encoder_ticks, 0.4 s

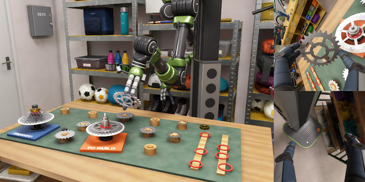R joints 2 -48 121 0 -99 -62, 91 -142 844, -4 56 -82, 63 65 42, 126, tips 0 -75 146, 12 74 147, -12 74 147. L joints 53 12 116 14 -111 37, 407 654 1097, 32 70 -64, 14 -71 -70, 101, tips 0 60 145, 12 -59 146, -12 -59 147. Torso joints 728. Base. Camera 427 1541 1352, -6 -97 -24, -100 7 -2
2072,1503,3430,2045,916,1344,126,0,-75,146,12,74,147,-12,74,147,2652,2183,3366,2203,781,2467,101,0,60,145,12,-59,146,-12,-59,147,728,0,0,2048

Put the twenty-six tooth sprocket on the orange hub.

2074,1504,3430,2045,916,1343,126,0,-75,146,12,74,147,-12,74,147,2610,2239,3284,2062,785,2098,87,0,53,146,12,-51,147,-12,-53,148,728,0,0,2048
